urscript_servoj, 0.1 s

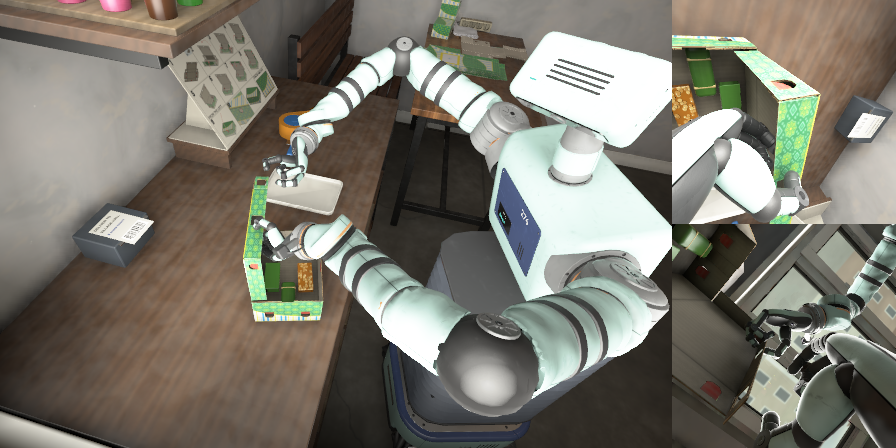R joints 109 73 -108 98 -118 -40 151, 629 -109 234, 85 53 -9, -52 85 5, 28, tips 13 11 90, 13 68 91, 5 36 62. L joints 116 56 -102 106 51 -33 -97, 646 17 206, 77 -63 7, -8 2 100, 5, tips 15 -25 91, 15 -50 92, 5 -37 63. Torso joints 157. Base. Camera 544 503 725, -8 -70 -71, -100 3 8
servoj([1.9023, 1.2682, -1.8770, 1.7188, -2.0599, -0.6967, 2.6425]) # right
rq_move(165) # right
set_thumb([0.013, 0.011, 0.090]) # right
set_index([0.013, 0.068, 0.091]) # right
set_middle([0.005, 0.036, 0.062]) # right
servoj([2.0284, 0.9711, -1.7865, 1.8457, 0.8820, -0.5822, -1.6871]) # left
rq_move(238) # left
set_thumb([0.015, -0.025, 0.091]) # left
set_index([0.015, -0.050, 0.092]) # left
set_middle([0.005, -0.037, 0.063]) # left
set_torso([0.157])
set_base([0.000, 0.000, 0.0000])

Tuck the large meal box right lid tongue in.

servoj([1.9012, 1.2672, -1.8767, 1.7173, -2.0596, -0.6976, 2.6420]) # right
rq_move(164) # right
set_thumb([0.013, 0.011, 0.091]) # right
set_index([0.013, 0.067, 0.091]) # right
set_middle([0.005, 0.037, 0.062]) # right
servoj([2.0240, 0.9717, -1.7851, 1.8466, 0.8772, -0.5834, -1.6851]) # left
rq_move(255) # left
set_thumb([0.015, -0.028, 0.091]) # left
set_index([0.016, -0.044, 0.092]) # left
